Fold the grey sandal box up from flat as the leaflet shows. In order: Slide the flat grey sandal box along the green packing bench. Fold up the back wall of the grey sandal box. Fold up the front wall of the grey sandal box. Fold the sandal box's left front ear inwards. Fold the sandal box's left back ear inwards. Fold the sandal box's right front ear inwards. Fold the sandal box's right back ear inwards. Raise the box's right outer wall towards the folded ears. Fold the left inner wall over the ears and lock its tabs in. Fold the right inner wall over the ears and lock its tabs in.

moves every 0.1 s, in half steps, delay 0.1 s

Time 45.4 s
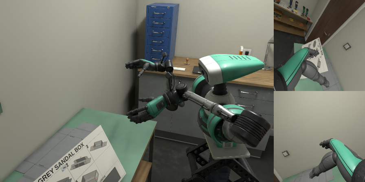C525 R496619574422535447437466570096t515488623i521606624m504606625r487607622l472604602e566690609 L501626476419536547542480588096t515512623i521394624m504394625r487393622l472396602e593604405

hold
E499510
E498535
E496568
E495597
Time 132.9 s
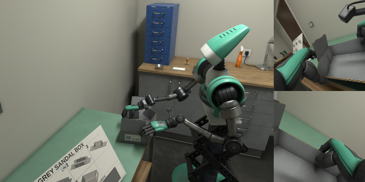C525 R484717588464592483407465510000t516539622i522551625m505550624r487549622l472551610e588694651 L518711541443582504578552535087t514507624i520405627m504404625r488404621l472400605e640705514

L471498508498500506500t501476502i501500500m500504500e477506508
L471498508498498506500t502462499i500508501m500507500e476506506
L470498506498500504500t502462498i500514502m500509500e472504496
L474500504500506498500t502472496i500515501m500509500e468500480
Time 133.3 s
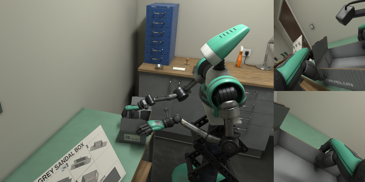C525 R484717588464592483407465510000t516540622i522552625m505550625r487549622l472550610e588694650 L513710542440580503576555535059t513485626i520410628m504411625r488405621l472404606e635706514

L478500502501514492500t504482496i501511499m500507499r500505500l500505502
L486498503501512492500t506490498i501506499m500502500r500506500
L492500505t506494499i502507498m500503500r500509500l500507503
Lt505499499i502504498m500501500r500508500l500507502
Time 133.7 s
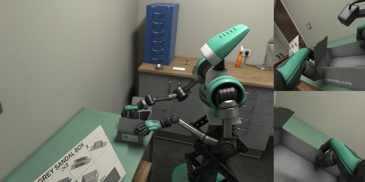C525 R483717589463592484407465510000t516541622i522553626m505551625r487549622l472550610e588693650 L511710542444583507580552531055t512484625i519410627m504417625r488411621l472409608e631705509

Lt504502500i502502499m500499500
hold
Lt504502500i502500500
hold
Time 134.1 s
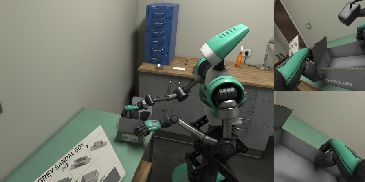C525 R483717589463592483407465511000t516541622i522553626m505551625r487549622l472550610e588694650 L510710542444583507580552531059t513488624i519410625m504416625r488416621l472415610e631706509

L496500502t501500500i501500500
L494502498t499499500i500501500
L490502497500504500500t498499500i500499500m500499500r500499500l500499500
L488502497t499500500m500498500r500497500
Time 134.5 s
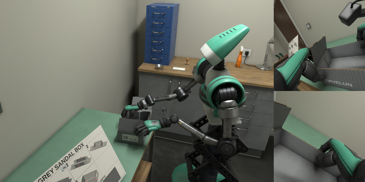C525 R483717589463591483407465511000t516541622i522553626m505551625r487549622l472550610e588694650 L510710542444582508580552530062t513490624i518409625m504416625r488416621l472414610e630705508

L488502497500504500500t499500500i501497500m500497500r500496500l500498500
L488504497498504500500t499501500i501496500m500496500r500495500l500497499
L486504497498504500500t501505500i502494500m500494500r500494500l500495498
L486504497500504500500t502504500i502494500
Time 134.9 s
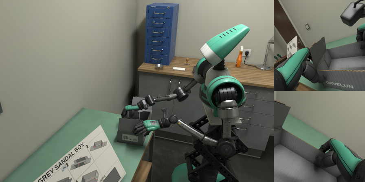C525 R483717589463591483407465511000t516541622i522553626m506551625r487549622l472550610e588694650 L508709542444582509581552528073t512496624i519404625m504411625r488411621l472411609e629705507

L484504497500504500500t503503500i502498500l501498500
L486504497498504498500t503500501i501502500
L488504499t504498501i500504500
Lt504496501i500504500l500499500
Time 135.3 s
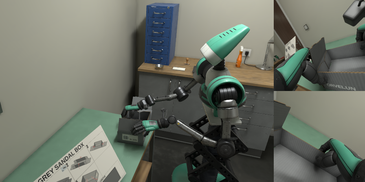C525 R483717589463591483407465511000t516541622i522553626m506551625r487549622l472550610e588694650 L507709541445583511582551525082t513504624i521404625m504409625r488408621l473409608e626704505

Lt504493501i500504500l500498499
Lt504492501i500503500
Li500501500m500499500r500499500l500498499
L492504503494508502500t505492501
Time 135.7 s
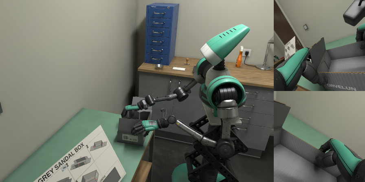C525 R483717589463591483407465511000t516541622i522553626m506551625r487549622l472550610e588694650 L507709541445583511582551525080t513503624i521408625m504409625r488408621l473410609e626704504

L490502507486520503500i500499500m500498500r500498500l499495498
L491500509480528502500t505492502
L491498513480530500500t503491501
L491500517480532498500t502491501
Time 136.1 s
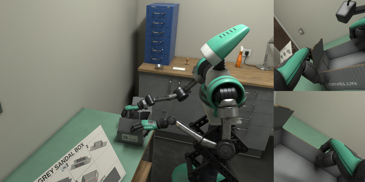C525 R483717589463592484407465511000t516541622i522553626m506551625r487549622l472550610e588694650 L506709542447584510585553505081t518503624i518407625m504407625r488406621l473408608e623700494

L491502519479532494500t500490501
L493504519479532490500t500489502
L493506517479530488500t499489502i504501501
L493508515479528486500t499488502i504502501
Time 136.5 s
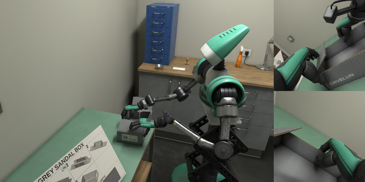C525 R483717589463592483407465511000t516541622i522553626m506551625r487549622l472550610e588694650 L505709546454589508586546479082t517503625i519405625m504407625r488406621l473407608e614692484

L493510515477526484500t498493501i503503501m500501501r500503500l499500500
L493512513477524482500t498491501i501506501m500503501r500506500l500503501
L495514510474522480500
L497516508472518478500
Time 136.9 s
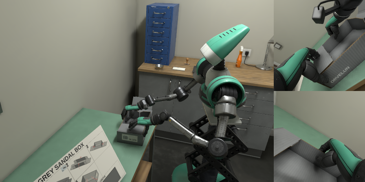C525 R483717589463591483407465511000t516541622i522553626m506551625r487549622l472550610e588694650 L505710548466594499586531459080t518502625i521408626m503407625r488411621l473412609e603686480

L498520506472516474500t498492501m501502500
L498522504472512472500
L498524502472510472500t498492500m501503500
L498522500480506479500t497491500i500501500
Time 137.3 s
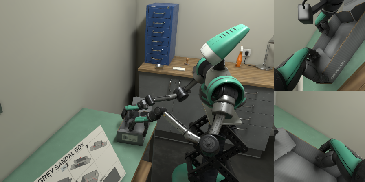C525 R483717589463591483407465511000t516541622i522553626m506551625r487549622l472550610e588694650 L506712549480596482585508448074t518499625i521410626m504409625r488410621l473413610e592684484

L498516498491504489500t498491500i500502500m500502500
Lt498489500i500504500m500503500r500504501l499499500
Lt498488500i500504500m500503500
Lt498492500i500502499r500505501l499500499
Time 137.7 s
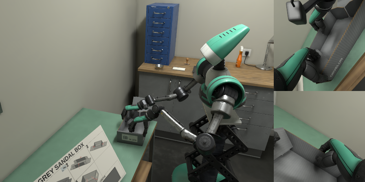C525 R483717589463591483407465511000t516541622i522553626m506551625r487549622l472550610e588694650 L506713549483596479584503446069t517497625i521414626m504412625r488410621l473412610e591684485

Lt498495500i500499499
L499508490500506496500t498496500i500497500m500499500l500499499
L509510481500520494500t498498500i500496500m500497500r499501500l500496499
L516510473502532494500t498502500i500494500m500495500r500497500l501497500
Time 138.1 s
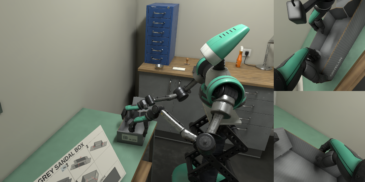C525 R483717589463591483407465511000t517541622i522553626m506551625r487549622l472550610e588694650 L507714548483596480580502440069t517496625i521412626m504411625r488410621l472411609e592682483

L518508471504538494500t498504500i500494500m500495500r500496500l500495499
L512508473504540494500t498504500i500496500l500495498
L500508476506538494500t499502500
L492506479507538491500l500498499
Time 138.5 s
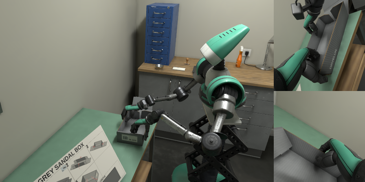C525 R483717589463592483407465511000t517541622i522553626m506551625r487549622l472550610e588694650 L509714543481597488561502421079t515500625i521406626m504405625r488404621l473407608e595676475

L488506481509538491500
L485506483509536491500i500499500r500503500l499499500
L479508486509536489500t501493500i500503500m500503500r500502500l499502501
L475508490509538489500
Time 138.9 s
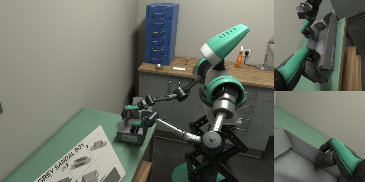C525 R483717589463592483407465511000t517541622i522553626m506551625r487549622l472550610e588694650 L507715541484599499537505407078t515499625i521407626m504406625r488406621l472408608e592674476

L471508494509538491500r499502501
L470508496507536491500
L470508496507536491500t500495500i500504500m500505500l501501500
L468510497507536491500i500505500l501504500
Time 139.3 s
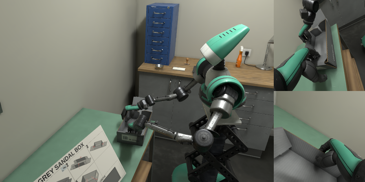C525 R483717589463592483407465511000t516541622i522553626m506551625r487549622l472550610e588694650 L501716540491599509511510401069t516493625i521410626m504408625r488407622l472410609e582676484

L468514497507534491500t500496500m500505500l500504500
L470516496507532491500t500496500i500505500m500506500l500504500
L471518494508528493500t500496500l500503500
L475520494506522496500t500496500i499505500m499505500l500503500
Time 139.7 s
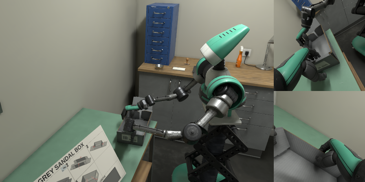C525 R483717589463592483407465511000t517541622i522553626m506551625r487549622l472550610e588694650 L496718541500599516488516402059t516488625i522414625m505413625r487408622l473416609e570673495

L483524491502512496500t500496500i499505500m499505500l500503500
L489520491500506498500t500496499i500506500m500505500l500503500
Lt500495499i500507500m500505500l500503500
Lt500494499i500507500m500506500l500501500
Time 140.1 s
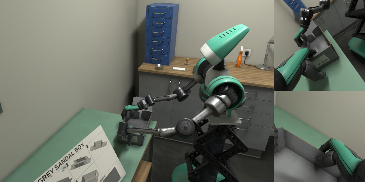C525 R483717589463592483407465511000t516541622i522553626m506551625r487549622l472550610e588694650 L494721540502598518481518403049t516482624i521418626m504417625r487408622l473419609e566671500

L498504498t500493499i500508499m500506500r500501500l500501500
L498504498t500492499i500508499m500506500l500501500
Lt499506501i500501500m500501500r500513500l500499500
Li500498500
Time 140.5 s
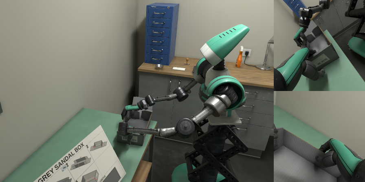C525 R483717589463592483407465511000t516541622i522553626m506551625r487549622l472550610e588694650 L494722540502598518481518403038t516476623i521424625m504423625r487411622l473420609e566671500

hold
hold
hold
L498504500494500504500t500496500i500499500m500500501r500504500l500504500
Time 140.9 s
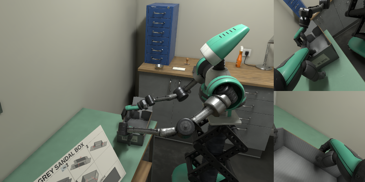C525 R483717589463592483407465511000t516541622i522553626m506551625r487549622l472550610e588694650 L494722540502598518481518403048t515484624i521421625m504421625r487420622l473419609e566671500

L498506504489500507500t500495500r500505500l500505500
L498508504487500509500r500500499l500505500
L496508504487498509500t500496500m500500499l499505500
L496508504489498511500t500496500r500499500l499500500
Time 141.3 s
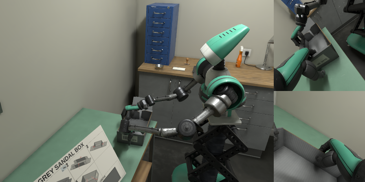C525 R483717589463592483407465511000t516541622i522553626m506551625r487549622l472550610e588694650 L494723540496600509481508402044t515479624i521420625m504420626r487421621l473424609e568672498

L498506504489500511500t500496500
L498506502493500509500t500496500
L496504502496500506500t500496500
L496504500498500506500t500496500
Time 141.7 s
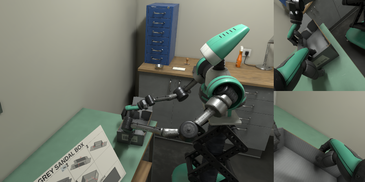C525 R483717589463592483407465511000t516541622i522553626m506551625r487549622l472550610e588694650 L493723541489599503481501402040t515474625i521420625m504420625r487420622l472423609e570673496

L496502500498500506500t500496500
L496502498500498506500t500496500
L498502498500500506500t500496500
L498502500498500506500m500500501
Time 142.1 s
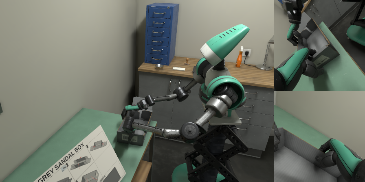C525 R483717589463592483407465511000t516541622i522553626m506551625r487549622l472550610e588694650 L493723541484599503481499402035t515469625i521419625m504420625r487420622l472423609e572674494

L496502500t500497500
L496502498504500502500t500497500
L496502496508502501500t500497500
L498502496510502501500t500497500m500500499
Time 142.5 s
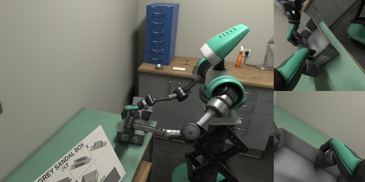C525 R483717589463592483407465511000t516541622i522553626m506551625r487549622l472550610e588694650 L493723541482598505480501402032t515466625i521419625m504419626r487420622l472423609e572675494

L496502498510502501500t500497500
L496502498510502499500t500497500
L498502498510502499500t500497500
L498500496510502501500t500497500
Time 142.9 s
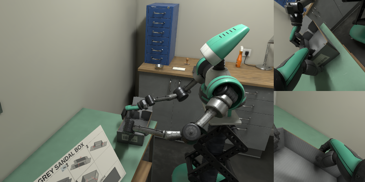C525 R483717589463592483407465511000t517541622i522553626m506551625r487549622l472550610e588694650 L493723541482598511479507402029t515463625i521419625m504419625r487420622l472423609e573675494

L498500496512502501500t500497500
L496502496512502499500t500497500
L496502496510502499500t499496500i499500500
L496500496510502501500t500496498i500504500m500502500
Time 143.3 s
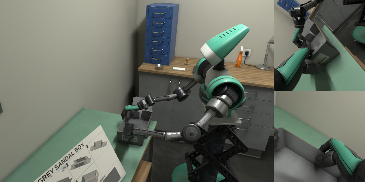C525 R483717589463592483407465511000t516541622i522553626m506551625r487549622l472550610e588694650 L492723541482596520477516404025t515459625i521418625m504419625r487420622l472423609e573676495

L498500496510502501500t501486493i499510499m500505499r500502499
L498502498506500500500t503474487i500517498m500509499r500504499l500501500
Lt504470483i499519497m500510498r500505499
Lm500506499r500504500
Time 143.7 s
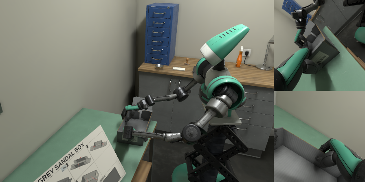C525 R483717589463592483407465511000t516541622i522553626m506551625r487549622l472550610e588694650 L492724540481595524477520405009t515451622i521428625m504427624r487424621l472423609e573677495

Lt504473485i499513497m500505499r500504500l500503500
Li500512497r500504500
Lt504472485i500513497m500505499r500504500l500503500
L498498504i500512497m500504499l500503500
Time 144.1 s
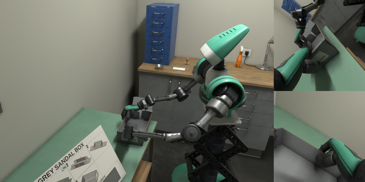C525 R483717589463592483407465511000t516541622i522553626m506551625r487549622l472550610e588694650 L492724540481595523477519404006t515451622i521430624m504429624r487428621l472426609e573677495

L498498502504502502500r500503500
L498498502506502502500
L498498500506502502500r500504499l501500500
L496498500506502502500
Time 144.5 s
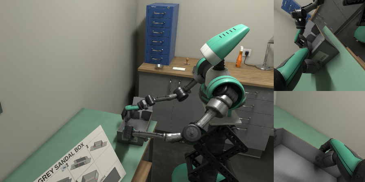C525 R484717588463592483407465511000t517541622i522553626m506551625r487549622l472550610e588694650 L492724540480595524477519405005t516451622i521431624m504430624r487429621l472427609e573677495

L496500498508502503500
Ll500502500
hold
hold
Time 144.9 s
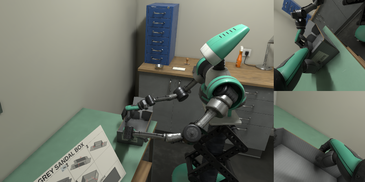C525 R484717588463592483407465511000t517541622i522553626m506551625r487549622l473549610e588694650 L492724539479595524476519405005t516451622i521432624m504430623r487430621l473427609e574677494

L498500500
hold
L498498502
hold
Lt502473484i499509498l499501500
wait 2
L498504500504502504500e504498494
L496510500505502508500
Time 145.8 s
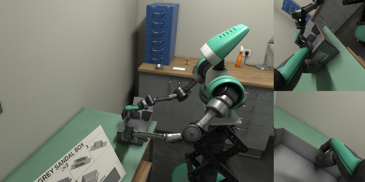C525 R484717588464592483407465511000t517541622i522553626m506551625r487549622l473549610e588694650 L492724540479595524476519405005t516451622i520432624m504430623r487430621l472427609e574676494

L496514500503502510500t502474485i500509498l500500501
L496518500501500512500
L498520502497498510500
L498522502491496509500t500476486r501503499l500501499
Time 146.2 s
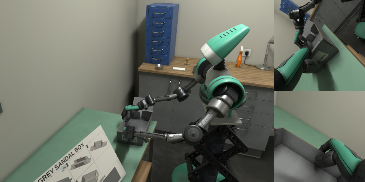C525 R484717588463592483407465511000t517541622i522553626m506551625r487549622l473549610e588694650 L491724539472593523475516404004t517450622i521431624m504430623r487430621l472426610e576677492

L496522504487496507500
L496522506485494507500t500478488r501504499l501501499
L497522508484494505500
L497524508482492505500t503474484i500512497m500504499r500503500
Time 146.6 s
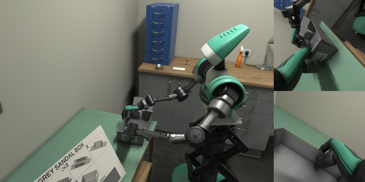C525 R484717588463592483407465511000t517541622i522553626m506551625r487549622l472549610e588694650 L491724539466593512478505403004t516449621i521431624m504429623r488429621l472427609e578677489

L495524508482492505500
L494526506482494503500
L494526506488496501500r500504499
hold
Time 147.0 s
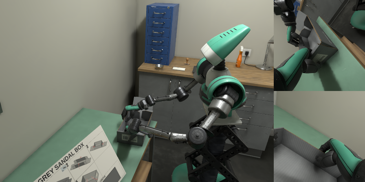C525 R484717588463591483407465511000t517541622i522553626m506551625r487549622l472549610e588694650 L491724539462593501482494402004t517449622i521431624m504429623r488429621l473428609e579676488

L494528504496498498500
hold
hold
L492524505500498502500t502477486i499510498m500502500r500503500
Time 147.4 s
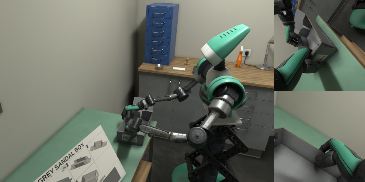C525 R484717588463591483407465511000t517541622i522553626m506551625r487549622l472549610e588694650 L491724539462592500482493402004t517449622i521431624m504430623r488430621l473428609e579676488

L492520503502500504500t501484492i500506500m500500501r500502500
L490516503502500506500t500489495i500503500m500499501r500501500l500499500
L488512503505500508500t500492497i500501500m500498501
L488512503509502509500t499495498i500501500
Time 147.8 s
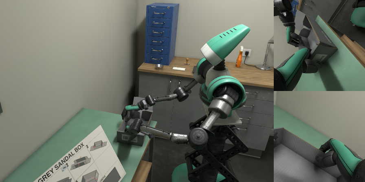C525 R484717588463592483407465511000t517541622i522553626m506551625r487549622l472549610e588694650 L491724539458591504482496402006t517450622i521430625m504428624r488429621l473427609e581677487

L488510503511504513500t499496498i500499500m500498500r500501500
L490510501513506513500t498497498
L492510499515506513500t498497499i500499500m500498500
L494512496515508513500
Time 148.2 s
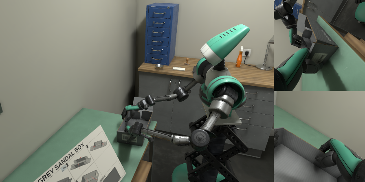C525 R484717588463592483407465511000t517541622i522553626m506551625r487549622l473549610e588694650 L489723541450586514478503402012t518454623i521429625m504426624r488430621l473427609e583679486

L494516494515508513500t498496499i500498501r500499500
R500526502502502498500 L494518494511506509500i500498500
hold
Lt498495498
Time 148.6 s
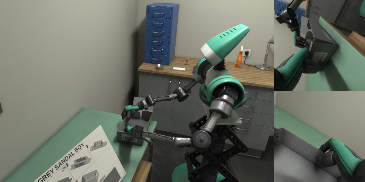C525 R484717588463591483407464511000t517541622i522553626m506551625r487549622l473549610e588694650 L488723541446582520476508403015t517456624i521427625m504425624r488429621l473427609e584681487

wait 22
L498522494
L498526496
L498528496
L498530496
L498532498
L498534498
hold
hold
L498536496
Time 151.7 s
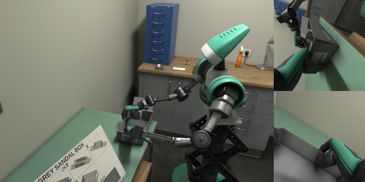C525 R484717588463591483407464511000t517541622i522553626m506551625r487549622l473549610e588694650 L489723541447582521476509403015t517456624i521427625m504425624r488429621l473427609e584681487

hold
hold
Lt499495498
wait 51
L496536498
L494538498
L492538499
L492540501
L490542501
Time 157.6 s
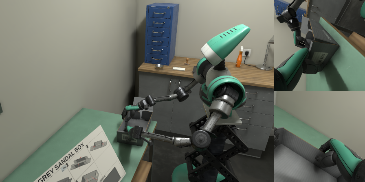C525 R484717588463591483407464511000t517541622i522553626m506551625r487549622l473549610e588694650 L488723541447582521475509404016t517457624i521427625m504425624r488429621l473427609e584681488

L488542501
hold
hold
L490544499
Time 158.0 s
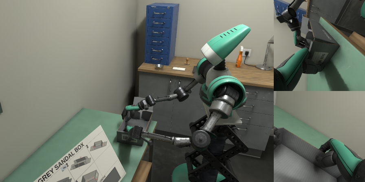C525 R484717588463591483407464511000t517541622i522554626m506551625r487549622l473549610e588694650 L488723542447582522475509404016t517457624i521427625m504425624r488429621l473427609e583681488

hold
hold
hold
hold
